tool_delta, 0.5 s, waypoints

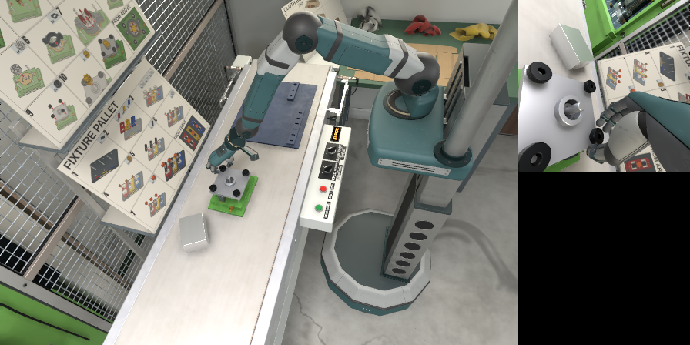R -255 980 779, -11 96 28, -94 0 -35, 31, tips 15 23 125, 24 69 125, 6 70 125. Base. Camera 1077, -10 79 60, 99 12 0

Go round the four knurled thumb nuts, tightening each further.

R500500500500500500474t501516497i499491498m500490498 B500500500
